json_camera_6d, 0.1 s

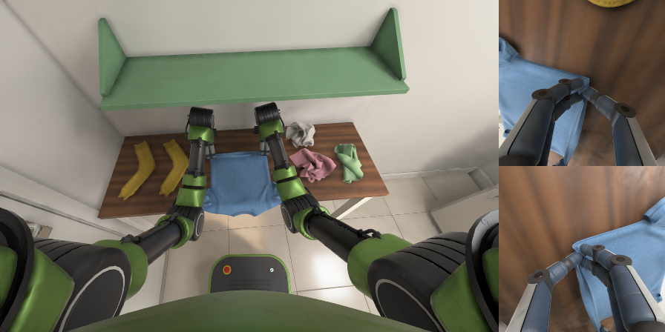R 68 -64 849, 2 72 69, -5 69 -72, 0, tips 0 -8 145, 12 6 147, -12 3 147. L -172 -47 838, 2 72 69, -22 -67 71, 0, tips 0 8 145, 12 -6 147, -12 -5 147. Base. Camera 1531, 0 -52 -85
{"right": {"position": [0.068, -0.064, 0.849], "rotation": [0.998, 0.022, -0.053, -0.054, 0.690, -0.722], "gripper": 0.000, "thumb": [0.000, -0.008, 0.145], "index": [0.012, 0.006, 0.147], "middle": [-0.012, 0.003, 0.147]}, "left": {"position": [-0.172, -0.047, 0.838], "rotation": [-0.976, 0.165, -0.142, -0.217, -0.669, 0.711], "gripper": 0.000, "thumb": [0.000, 0.008, 0.145], "index": [0.012, -0.006, 0.147], "middle": [-0.012, -0.005, 0.147]}, "base": [0.000, 0.000, 0.000]}

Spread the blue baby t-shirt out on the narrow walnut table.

{"right": {"position": [0.066, -0.092, 0.869], "rotation": [0.998, 0.029, -0.058, -0.062, 0.689, -0.722], "gripper": 0.000, "thumb": [0.000, 0.015, 0.132], "index": [0.012, -0.014, 0.137], "middle": [-0.012, -0.015, 0.137]}, "left": {"position": [-0.175, -0.075, 0.859], "rotation": [-0.976, 0.166, -0.143, -0.218, -0.673, 0.707], "gripper": 0.000, "thumb": [0.000, -0.016, 0.132], "index": [0.012, 0.014, 0.137], "middle": [-0.012, 0.014, 0.137]}, "base": [0.000, 0.000, 0.000]}
